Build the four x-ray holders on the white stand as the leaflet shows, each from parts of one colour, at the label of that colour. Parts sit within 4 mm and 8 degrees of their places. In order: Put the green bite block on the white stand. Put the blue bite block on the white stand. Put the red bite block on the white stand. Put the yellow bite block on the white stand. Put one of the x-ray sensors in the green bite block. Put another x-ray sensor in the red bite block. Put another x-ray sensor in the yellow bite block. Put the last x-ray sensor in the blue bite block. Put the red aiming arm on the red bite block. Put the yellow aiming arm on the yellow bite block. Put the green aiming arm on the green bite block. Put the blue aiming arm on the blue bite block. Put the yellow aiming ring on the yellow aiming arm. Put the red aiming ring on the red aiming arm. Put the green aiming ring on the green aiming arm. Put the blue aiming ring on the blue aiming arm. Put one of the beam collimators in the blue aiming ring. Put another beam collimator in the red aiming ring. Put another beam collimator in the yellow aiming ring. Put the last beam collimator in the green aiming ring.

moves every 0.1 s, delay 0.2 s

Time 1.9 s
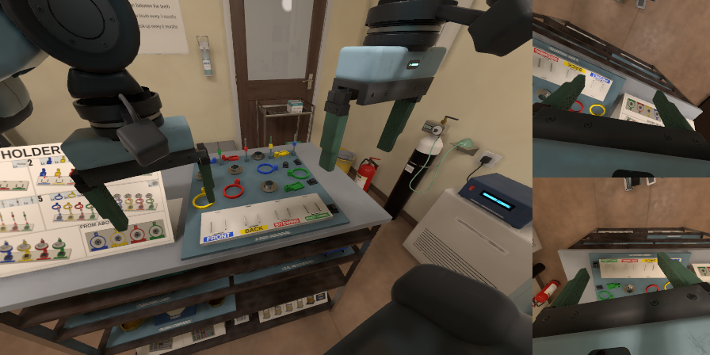C535 R533535309500600500411500454110e605487281 L464551298500600500410500456110e405511250

hold
R500496500 L500496500e499508505
R501488499e500486494 L501488499e499514510
R500481499501500500500e500477491 L501480499501500500500e502512512
R500478499e499474492 L500477500e505508510
R500481500500500500500e499475494 L500481500e506506508
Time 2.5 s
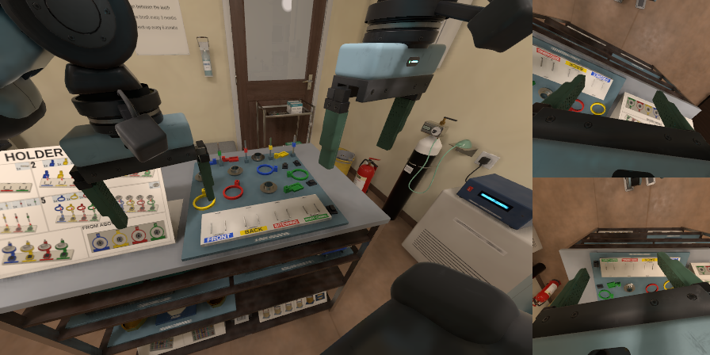C536 R533534310500600501411500455110e604486281 L463550299500600501410501456110e404519254

R499488501e498481497 L500490501e506509507
R499497502499500500500e498491501 L500499501499500500500e505514507
L499503501e503512505
R500501501
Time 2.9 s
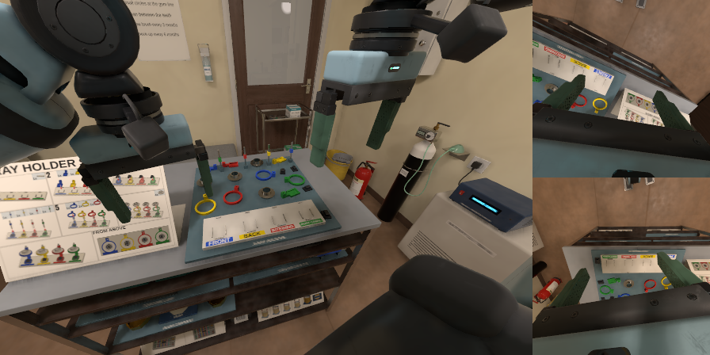C535 R531536313500600500411500455110e602486283 L462553303501600500410501456110e405532261

hold
hold
B501500501
B505501509
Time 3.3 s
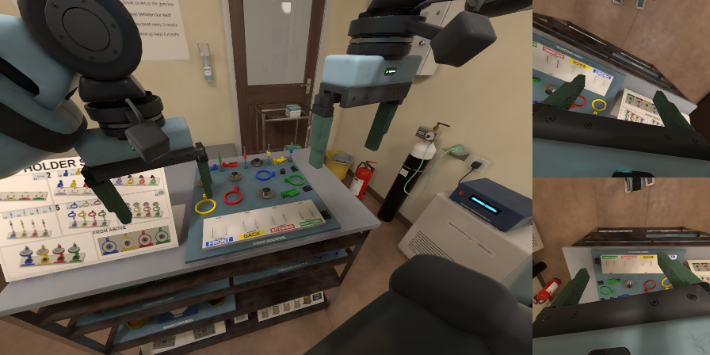C535 R531536313500600500411500455110e602486283 L461553303500600500410500456110e405532261

B512502522
B521503536
B528504548
B534506558
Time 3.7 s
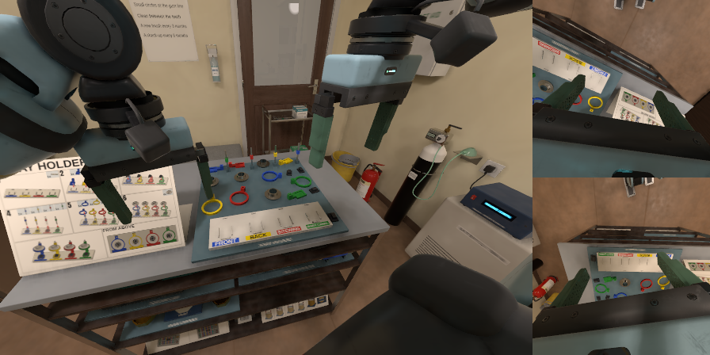C535 R531536313500600501411500454110e601486284 L461553303500600500410500456110e405532262

B538507566
B540508570
B540508571
B539507569
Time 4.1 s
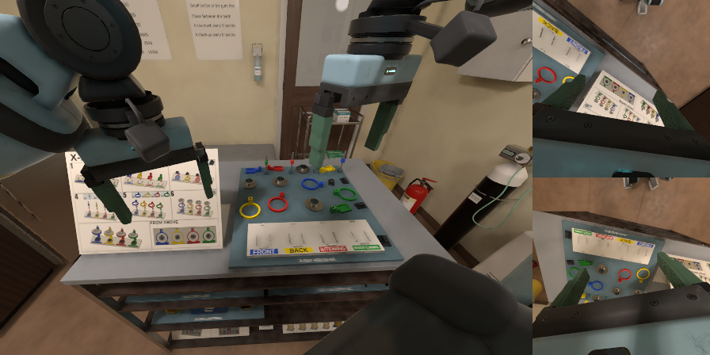C535 R531536313500600500411500454110e602486283 L461553303500600500410500456110e405532261

B537507564
B532506557
B526504546
B518503533
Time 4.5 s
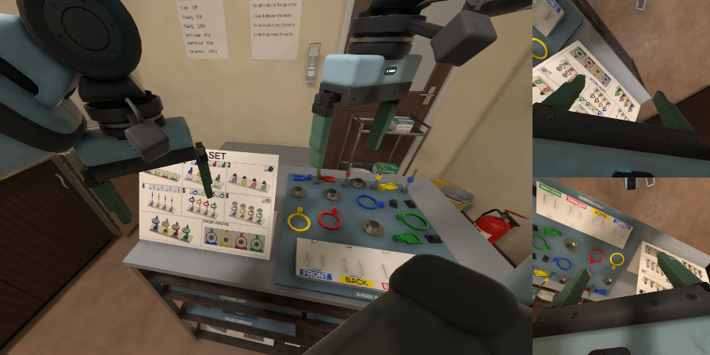C536 R531537313500600500411500455110e602486282 L462553303501600500410501456110e406532261

B510502518
hold
hold
hold
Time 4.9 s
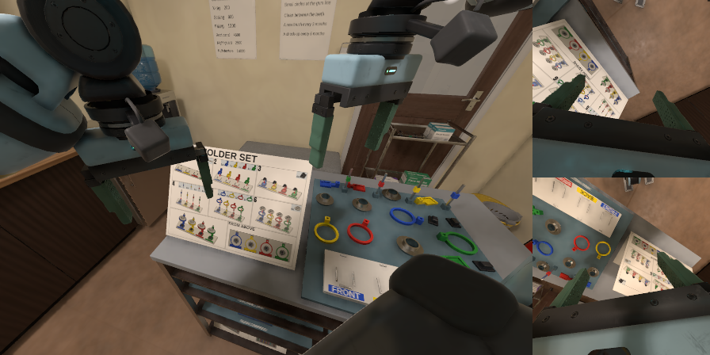C536 R531536313500600500411500455110e602486282 L462553303501600500410501456110e406532261

hold
hold
hold
hold
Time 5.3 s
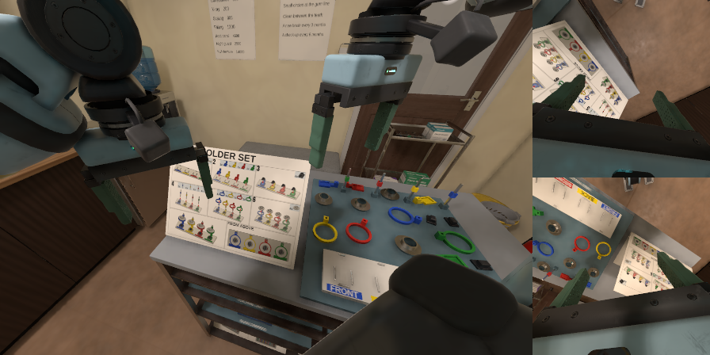C535 R531536313500600500411500455110e602486283 L461553303500600500410500456110e405532261

hold
R512498500500501500500e512510502
R526497501500502500500
R539500501500503500500
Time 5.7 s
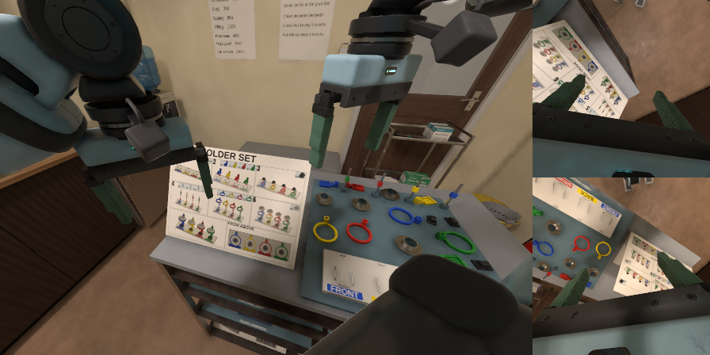C535 R533536313500600500411500455110e604487283 L462553303501600500410501456110e406532261

R547503501500504500460
R549508501500506500460
R549514501500507499460
R547519501500507499460e534547496
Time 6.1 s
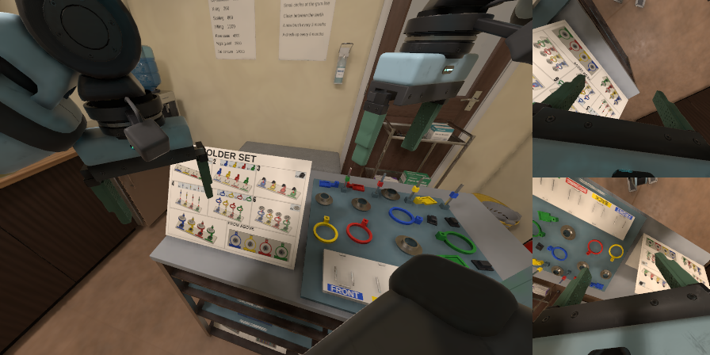C535 R552537314499600501408500461089e620500280 L462553303501600500410501456110e405532261

R543522501500507499460e529548496
R533520500499506499472e520543500
R522515500499504499500
R517512501500503499500e508531505
